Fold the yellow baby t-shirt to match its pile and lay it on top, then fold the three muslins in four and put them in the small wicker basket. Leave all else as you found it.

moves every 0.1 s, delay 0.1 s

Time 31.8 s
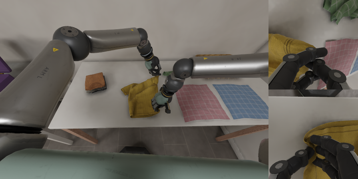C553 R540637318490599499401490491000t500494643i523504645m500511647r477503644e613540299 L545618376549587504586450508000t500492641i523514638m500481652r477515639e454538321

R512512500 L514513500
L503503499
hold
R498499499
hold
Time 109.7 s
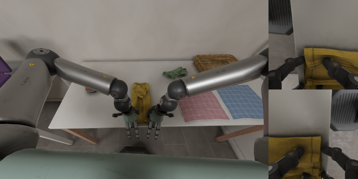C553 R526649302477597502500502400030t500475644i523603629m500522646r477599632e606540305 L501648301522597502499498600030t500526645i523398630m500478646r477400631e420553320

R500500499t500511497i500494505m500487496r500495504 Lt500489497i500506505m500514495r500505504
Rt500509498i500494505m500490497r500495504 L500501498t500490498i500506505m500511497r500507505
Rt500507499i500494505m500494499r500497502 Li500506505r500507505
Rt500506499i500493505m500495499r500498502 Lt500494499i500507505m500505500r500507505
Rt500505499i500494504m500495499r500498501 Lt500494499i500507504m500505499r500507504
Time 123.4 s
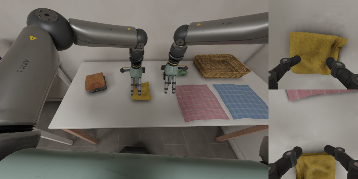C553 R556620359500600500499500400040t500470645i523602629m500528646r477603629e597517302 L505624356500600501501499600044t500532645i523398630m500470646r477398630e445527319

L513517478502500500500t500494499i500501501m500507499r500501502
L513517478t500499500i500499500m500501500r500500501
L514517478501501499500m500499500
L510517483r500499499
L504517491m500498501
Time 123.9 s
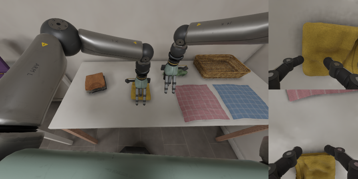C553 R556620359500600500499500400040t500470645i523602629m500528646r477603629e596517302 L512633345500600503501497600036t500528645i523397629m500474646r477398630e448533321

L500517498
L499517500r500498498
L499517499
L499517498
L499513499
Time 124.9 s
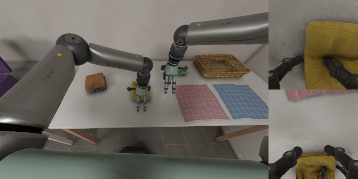C553 R556620359500600500499500400040t500470645i523602629m500528646r477603629e596517303 L514648343500600503501497600039t500529644i523397629m500472647r477399631e450542322

hold
Lt500500501m500502500r500498498
Lt500498500m500505499
Lt500499500m500502500
Lm500501500
Lt500496500i500501501m500506499r500499499
Lt500492498i500504503m500512496r500502501
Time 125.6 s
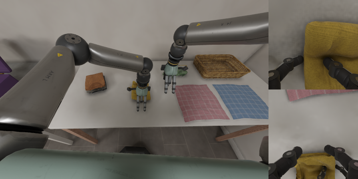C553 R556620359500600500499500400040t500470645i523602629m500528646r477603629e596517303 L514648343500600504501496600035t500527644i523397629m500475647r477400631e450543322

Lt500489498i500507506m500516495r500505504
Lt500489498i500506505m500513496r500506505
Lt500491498i500506505m500509498r500505503
Lt500492499i500506505m500506499r500503502
Lt500493499i500507505m500505499r500503502
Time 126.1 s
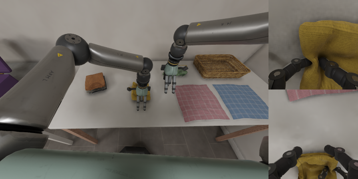C553 R556620359500600500499500400040t500470645i523602629m500528646r477603629e596517303 L514648343500600504501496600009t500518643i523405636m500491642r477409639e450543322

Lt500493499m500505499r500506503
Lm500505499r500505503
Lt500493498i500503502m500506498r500504502
Lm500506498r500505502
L499502498t500495499m500504499
Lm500503500r500505502
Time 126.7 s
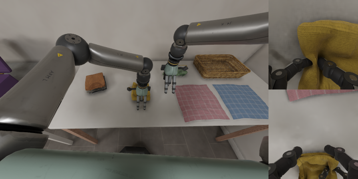C553 R556620359500600500499500400040t500470645i523602629m500528646r477603629e596517303 L514648343500600503501497600004t500515643i523412641m500493643r477416642e450543322

Lt500497500m500501500r500504502
Lt500498500i500499499m500500501r500502501
Lt500499500i500498498m500499501r500498499
Li500496497m500498501r500494497
Lt500500501i500498498m500498501r500491495
Lt500501501i500497498m500498501r500490494
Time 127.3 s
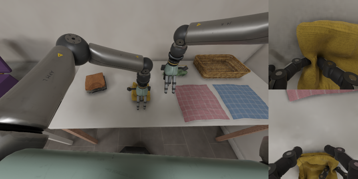C553 R556620359500600500499500400040t500470645i523602629m500528646r477603629e596517303 L514648343500600503501497600007t500515643i523411640m500490645r477419643e450543322

Li500496497r500490494
Lt500500501i500494496r500491495
L499500498t500497499i500496497m500506498r500495497
L499499498t500493498i500503502m500511495r500503502
L499499498t500491497i500507504m500513494
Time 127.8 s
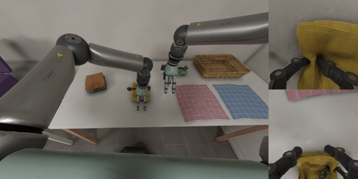C553 R556620359500600500499500400040t500470645i523602629m500528646r477603629e596517303 L514648343500600503501497600008t500515644i523406636m500489645r477405635e450542322

L499498498i500507504r500507504
L499487501i500507504r500507504
L499474504i500506504m500511496r500507504e500484498
L499468505i500506503r500507504e500479497
L499467506i500506503r500507504
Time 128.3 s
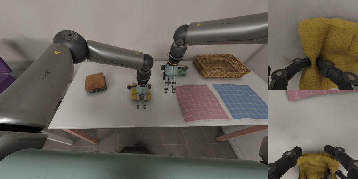C553 R556620359500600500499500400040t500470645i523602629m500528646r477603629e596517302 L514642344500600503502497600003t500512643i523415641m500492644r477414641e450539321

L498466510501499500500t500492497i500506503r500506503
L497466515m500511495
L496465517501499500500
L496465517502498500500m500512495e504477493
L496464517e507472490
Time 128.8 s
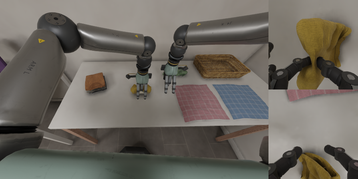C553 R556620359500600500499500400040t500470645i523602629m500528646r477603629e596517302 L513625351500600504500496600003t500512643i523422645m500492645r477421645e449528319

L496465516502498500500r500501500e507476491
L492469512502498500500
L487474506502497500500
L484476504502496500500e491484493
L483477503501496500500e493481491
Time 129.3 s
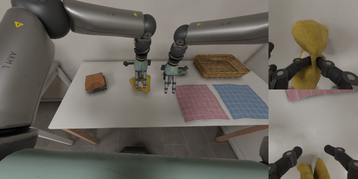C553 R556620359500600500499500400040t500470645i523602629m500528646r477603629e596517302 L509607358500600508496492600003t500512643i523422645m500492645r477423645e448516315

L484477502501496500500e493483492
L485477502502496500500
L490485501
hold
hold
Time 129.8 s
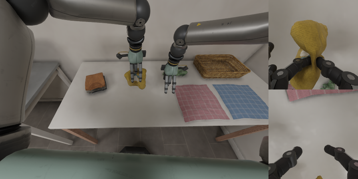C553 R556620359500600500499500400040t500470645i523602629m500528646r477603629e597517303 L502596360499599510490490599002t500512643i523422645m500492645r477423645e443507311

hold
hold
L499499499
hold
hold
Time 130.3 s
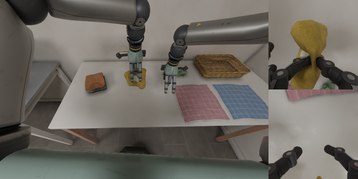C553 R556620359500600500499500400040t500470645i523602629m500528646r477603629e596517302 L502596360499599510490490599002t500512643i523422645m500492645r477423645e443507311

hold
hold
hold
hold
hold
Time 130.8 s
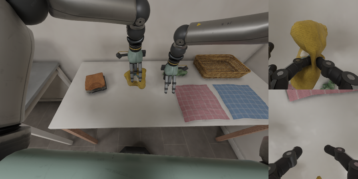C553 R556620359500600500499500400040t500470645i523602629m500528646r477603629e596517302 L502596361499599510490490599002t500512643i523422645m500492645r477423645e443507311

hold
hold
hold
hold
hold
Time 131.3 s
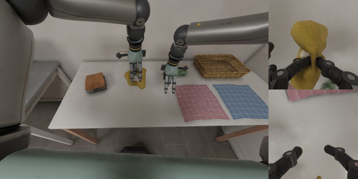C553 R556620359500600500499500400040t500470645i523602629m500528646r477603629e596517302 L502596361499599510490490599002t500512643i523422645m500492645r477423645e443507311

hold
hold
hold
hold
hold
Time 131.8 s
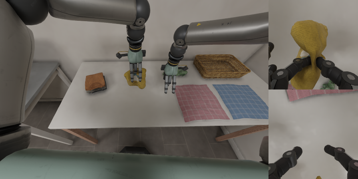C553 R556620359500600500499500400040t500470645i523602629m500528646r477603629e596517302 L502596361499599510490490599002t500512643i523422645m500492645r477423645e443507311

hold
hold
hold
hold
hold
B503503500
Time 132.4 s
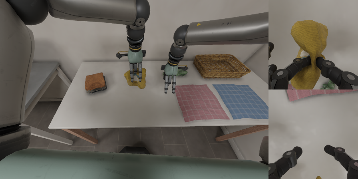C553 R556620359500600500499500400040t500470645i523602629m500528646r477603629e596517302 L502596361499599510490490599002t500512643i523422645m500492645r477423645e443507311

B513510500
B525520500
B533527500
B536530500
B532526500
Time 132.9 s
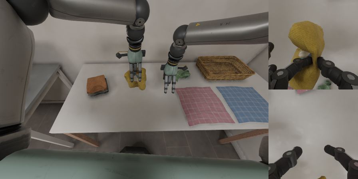C553 R555620360500600500499500400040t500470645i523602629m500528646r477603629e595518304 L501596362499599510490490599002t500512643i523422645m500492645r477423645e442508312

B521517500
hold
hold
hold
hold
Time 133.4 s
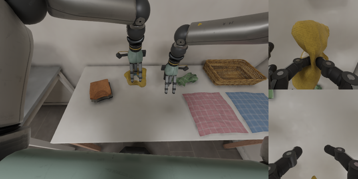C553 R557619358500600500499500400040t500470645i523602629m500528646r477603629e598517301 L502596360499599510490490599002t500512643i523422645m500492645r477423645e443507310

hold
hold
hold
hold
hold
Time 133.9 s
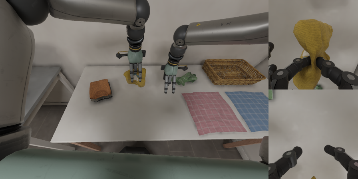C553 R556620359500600500499500400040t500470645i523602629m500528646r477603629e597517302 L502597360499600510490490599002t500512643i523422645m500492645r477423645e443507310

hold
hold
hold
hold
hold
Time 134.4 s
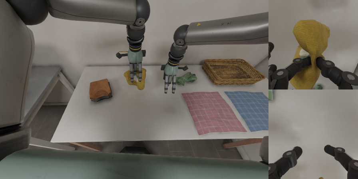C553 R556620359500600500499500400040t500470645i523602629m500528646r477603629e596517302 L502596361499599510490490599002t500512643i523422645m500492645r477423645e443507311

hold
hold
hold
hold
L486499495500499500500
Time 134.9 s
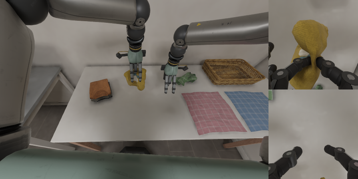C553 R556620359500600500499500400040t500470645i523602629m500528646r477603629e596517302 L502596361499599510490490599002t500512643i523422645m500492645r477423645e443507311

L473498490501497500500
L468497488501497500500
L468497488500497500500
L468498489500497500500
L469498489501497500500e474493490
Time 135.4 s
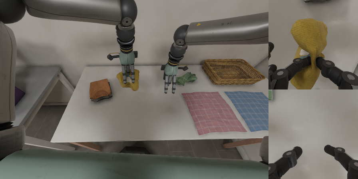C553 R556620359500600500499500400040t500470645i523602629m500528646r477603629e597517302 L490596356499599511486489598002t500512643i523422645m500492645r477423645e430506309

L469498489501497500500e478488486
L469497489500497500500e478492487
L469497488500497500500e476498490
L469498489500496501500e475500490
L469498489500496501500e475501489
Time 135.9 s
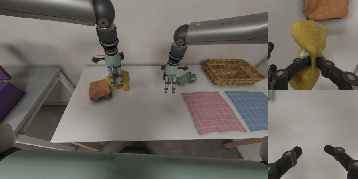C553 R556619359500600500499500400040t500470645i523602629m500528646r477603629e597517303 L473595351498599512480488597002t500512643i523422645m500492645r477423645e415502302

L470498489500497500500e475502489
L470498489501497500500e475502487
L470498489501497501500
L469498489500497501500
L469497489500497500500
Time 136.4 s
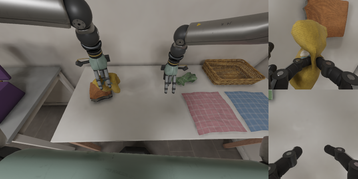C553 R556620359500600500499500400040t500470645i523602629m500528646r477603629e597517303 L457594345497599513474487596002t500512643i523422645m500492645r477423645e401503295

L470498489500497500500
L472498490501497501500
L483499493
L495499497500499500500
L501499499
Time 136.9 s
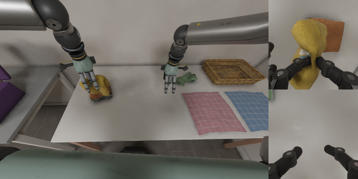C553 R556619359500600500499500400040t500470645i523602629m500528646r477603629e597517303 L442594341496599514469486594002t500512643i523422645m500492645r477423645e389506287

hold
hold
hold
hold
hold
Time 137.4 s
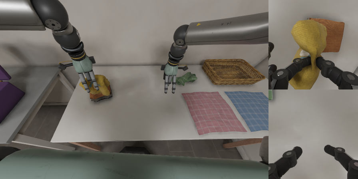C553 R556620359500600500499500400040t500470645i523602629m500528646r477603629e597517303 L442594341496599513469486594002t500512643i523422645m500492645r477423645e388506287

hold
hold
hold
hold
hold
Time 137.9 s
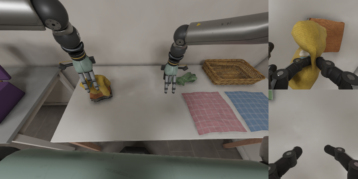C553 R556619359500600500499500400040t500470645i523602629m500528646r477603629e597517303 L442594341496599513469486594002t500512643i523422645m500492645r477423645e388506287

hold
hold
hold
hold
hold
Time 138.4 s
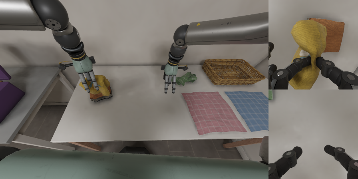C553 R556619359500600500499500400040t500470645i523602629m500528646r477603629e597517303 L442594341496599513469486594002t500512643i523422645m500492645r477423645e388506287

hold
hold
hold
hold
hold
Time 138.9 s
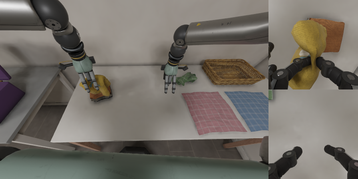C553 R556619359500600500499500400040t500470645i523602629m500528646r477603629e597517303 L442594341496599513469486594002t500512643i523422645m500492645r477423645e388506287

hold
hold
hold
hold
hold
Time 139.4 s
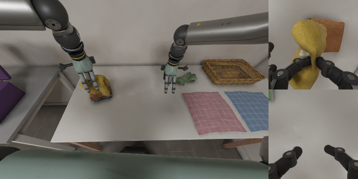C553 R556619359500600500499500400040t500470645i523602629m500528646r477603629e597517303 L442594341496599513469486594002t500512643i523422645m500492645r477423645e388506287

hold
hold
hold
hold
hold
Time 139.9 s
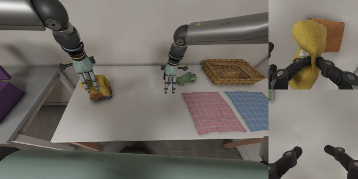C553 R556619359500600500499500400040t500470645i523602629m500528646r477603629e597517303 L442594341496599513469486594002t500512643i523422645m500492645r477423645e388506287

L502504492499500500500
L504510485e499502501
L504512482498500499500e498503501
L504512484497500499500e498504502
L501513495497500499500
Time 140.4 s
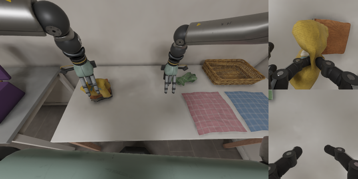C553 R556620359500600500499500400040t500470645i523602629m500528646r477603629e597517303 L443597336496599511469488594002t500512643i523422645m500492645r477423645e388507286

L498512506496500499500
L496508513496500498500
L495505516497500499500
L494503516498500499500
L494502517498500499500
